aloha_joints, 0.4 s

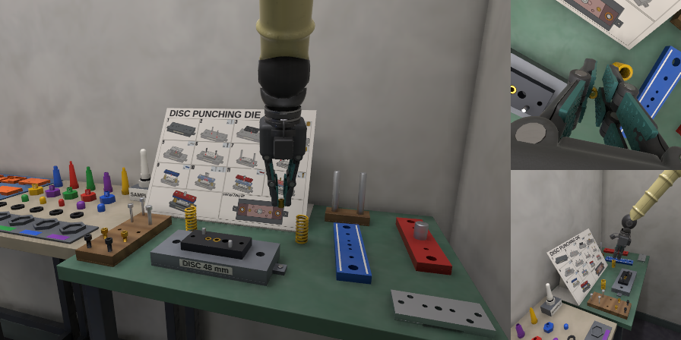R joints 162 21 -14 123 -26 -23 -2, 616 -428 919, 23 0 -97, 6 -100 1, 11. Torso joints 521. Base. Camera 21 -429 1114, 97 8 -24, 8 -100 0
[2.820, 0.371, -0.243, 2.152, -0.460, -0.395, -0.039, 0.10, 0.521, 0.000, 0.000, 0.000]

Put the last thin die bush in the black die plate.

[2.822, 0.298, -0.171, 2.314, -0.482, -0.281, -0.006, 0.00, 0.522, 0.000, 0.000, 0.000]
